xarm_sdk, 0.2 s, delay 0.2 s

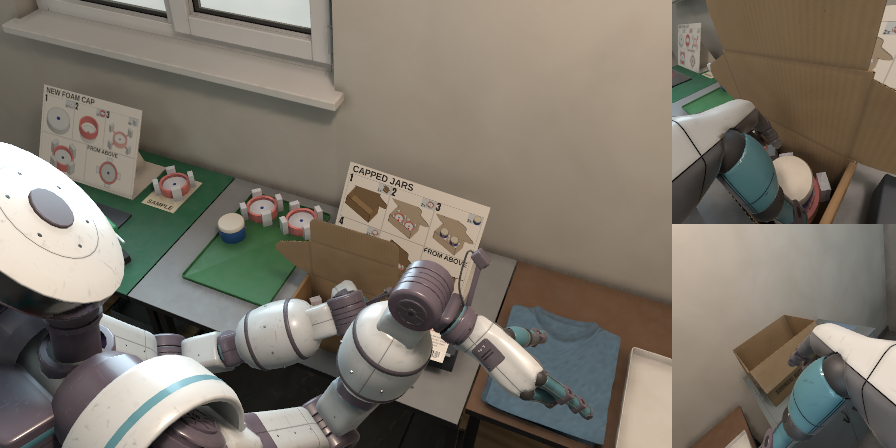R 513 -535 531, 65 -49 -58, -61 -79 0, 83, tips 21 -14 152, 22 125 154, 8 54 93. L 688 -19 114, 37 -14 -92, -36 -93 0, 62, tips 21 -1 154, 21 -114 155, 9 -54 92. Base. Camera -129 -640 1376, 56 48 -68, 63 -77 -2
right.set_servo_cartesian([513.1, -534.8, 530.7, -179.8, -54.8, -37.6])
right.set_gripper_position(595)
right.move_thumb(21.4, -13.8, 151.8)
right.move_index(21.9, 125.5, 154.1)
right.move_middle(8.3, 54.3, 93.1)
left.set_servo_cartesian([687.7, -19.0, 113.7, -179.8, -23.2, -21.0])
left.set_gripper_position(445)
left.move_thumb(21.3, -1.4, 153.7)
left.move_index(20.9, -114.0, 154.9)
left.move_middle(8.9, -54.1, 92.1)
base.move(0.0, 0.0, 0.0)

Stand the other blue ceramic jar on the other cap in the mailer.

right.set_servo_cartesian([513.2, -534.7, 530.8, -179.8, -54.8, -37.6])
right.set_gripper_position(598)
right.move_thumb(21.2, -13.5, 151.9)
right.move_index(21.7, 129.5, 152.5)
right.move_middle(8.2, 54.3, 93.3)
left.set_servo_cartesian([684.0, -20.8, 179.6, -179.4, -22.9, -21.2])
left.move_thumb(20.9, -1.5, 153.7)
left.move_index(21.0, -114.2, 154.9)
left.move_middle(8.9, -54.1, 92.2)
base.move(0.1, 0.1, 0.0)
